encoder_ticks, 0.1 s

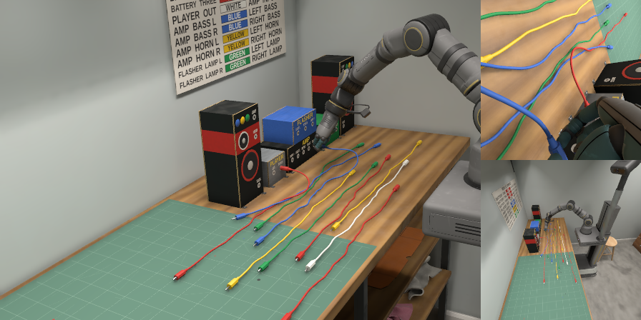R joints 20 47 -5 80 -134 -47 34, 583 -146 68, 40 -30 -87, 15 95 -26, 3, tips 14 28 90, 16 48 92, 6 38 54. Torso joints 547. Base. Camera -164 1314 664, 54 -76 -35, -83 -56 -7
2272,2586,1987,2953,525,1512,2430,3,14,28,90,16,48,92,6,38,54,547,0,0,2048

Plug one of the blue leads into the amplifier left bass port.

2255,2668,1988,2844,485,1461,2398,0,15,34,87,17,43,89,6,37,54,547,0,0,2048
